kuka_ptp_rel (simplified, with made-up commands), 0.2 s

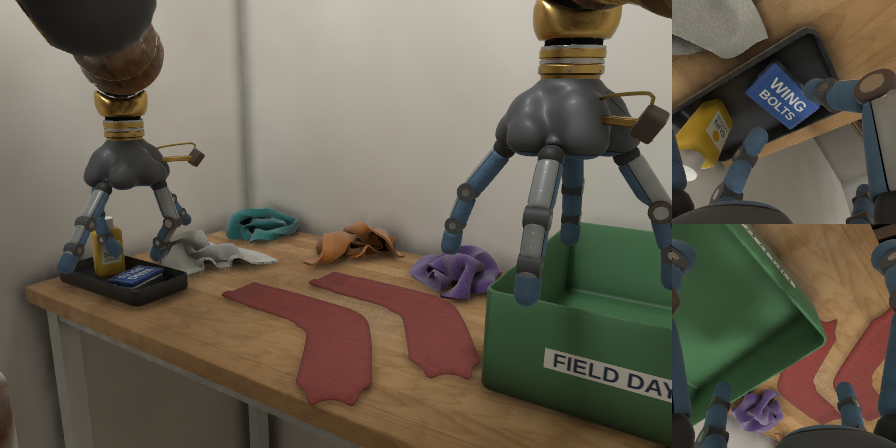R joints 107 44 -117 124 38 -98 -65, 417 -383 162, 0 0 -100, 0 100 0, 195, tips 0 -110 179, 109 0 179, 0 109 179, -109 0 179. L joints -86 44 130 118 -32 -87 50, 407 262 74, 0 0 -100, 20 -98 0, 59, tips 0 39 179, 144 0 159, 0 -39 179, -145 0 158. Torso joints 577. Base. Camera -181 -480 339, 83 50 -25, 52 -86 0

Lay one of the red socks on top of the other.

L: PTP_REL {A1 -0.32, A2 1.11, A3 -1.60, A4 3.04, A5 -1.54, A6 -2.48, A7 -0.15}
L: GRIP(58.7)
